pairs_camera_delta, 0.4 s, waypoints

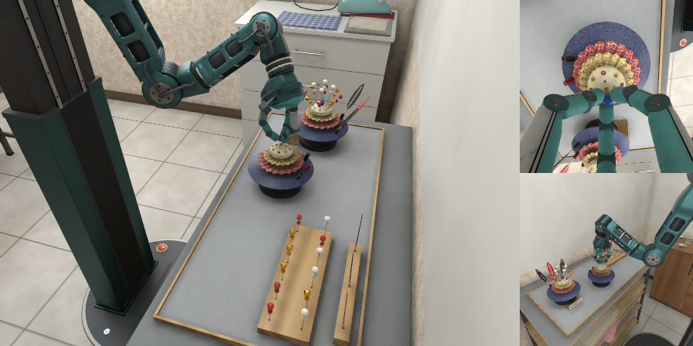R 53 -92 922, 1 77 63, -54 -53 66, 9, tips 0 -12 152, 12 7 152, -11 6 152. Base. Camera 675, -1 -78 -63

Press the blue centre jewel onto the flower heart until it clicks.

position x=+0 y=+2 z=+0 rotation rx=-0.6 ry=+0.4 rz=+0.4 grip=-9 thumb thumb_x=+0 thumb_y=+9 thumb_z=-4 index index_x=-14 index_y=-8 index_z=-8 middle middle_x=+14 middle_y=-6 middle_z=-8 | base forward=+0 left=+0 turn_left=+0.0
